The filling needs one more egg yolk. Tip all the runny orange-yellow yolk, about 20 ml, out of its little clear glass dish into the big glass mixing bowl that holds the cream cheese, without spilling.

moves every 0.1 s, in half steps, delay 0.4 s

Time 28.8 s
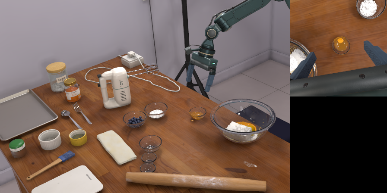C530 R530715629468592478442500582110

hold
hold
hold
hold
hold
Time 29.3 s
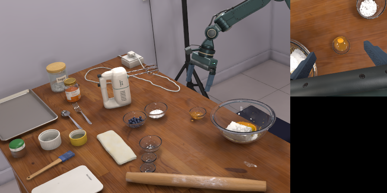C530 R530715629468592478442500582110

hold
hold
hold
hold
hold
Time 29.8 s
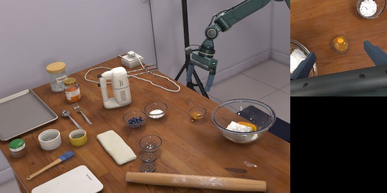C530 R530715629468592478442500582110

hold
hold
hold
hold
hold
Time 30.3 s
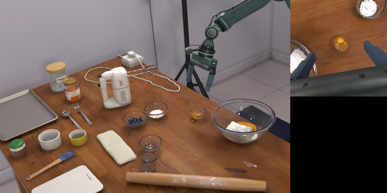C530 R530715629468592478442500582110

hold
hold
hold
hold
hold
